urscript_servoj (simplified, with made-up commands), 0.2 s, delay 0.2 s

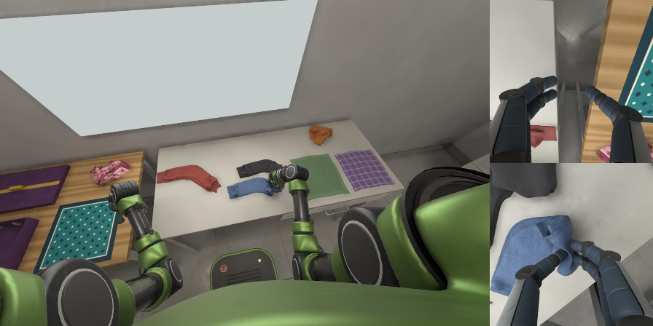R joints 12 -9 106 33 -76 121, 449 -242 859, -1 -1 -100, -71 -70 1, 1, tips 0 -12 146, 12 6 147, -12 6 148. L joints 25 1 100 -36 -82 -118, 439 455 883, 0 0 -100, 3 100 0, 42, tips 0 30 145, 12 -29 147, -12 -29 147. Torso joints 708. Base. Head -11 57. Camera 101 -13 1701, 53 -10 -84, -19 -98 0
right: servoj([0.2148, -0.1486, 1.8568, 0.5810, -1.3309, 2.1135])
right: rq_move(252)
right: set_thumb([0.000, -0.012, 0.146])
right: set_index([0.012, 0.006, 0.147])
right: set_middle([-0.012, 0.006, 0.148])
left: servoj([0.4290, 0.0254, 1.7430, -0.6209, -1.4357, -2.0519])
left: rq_move(170)
left: set_thumb([0.000, 0.030, 0.145])
left: set_index([0.012, -0.029, 0.147])
left: set_middle([-0.012, -0.029, 0.147])
set_torso([0.708])
set_base([0.000, 0.000, 0.0000])
set_head([-0.1883, 0.9955])

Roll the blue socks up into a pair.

right: servoj([0.1057, -0.0691, 1.8521, 0.4393, -1.4134, 2.2666])
right: rq_move(255)
right: set_thumb([0.000, 0.015, 0.131])
right: set_index([0.012, -0.015, 0.136])
right: set_middle([-0.012, -0.017, 0.135])
left: rq_move(169)
